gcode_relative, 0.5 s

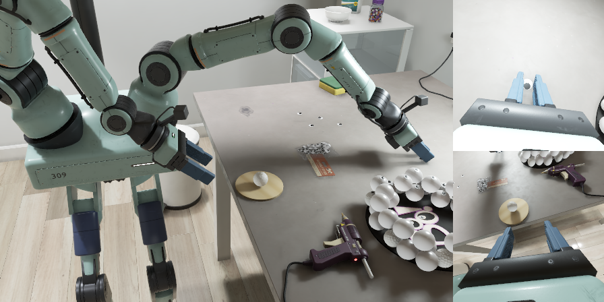R 192 226 105, 11 76 -64, 99 -13 1, 64. L 142 845 18, 20 72 -67, 96 -27 0, 23. Camera 953 92 635, -82 20 -53, 23 97 0

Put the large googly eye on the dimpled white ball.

T2 G91 G1 X2.5 Y-52.3 Z35.6 A0.0 B0.1 C-11.7 S16.7
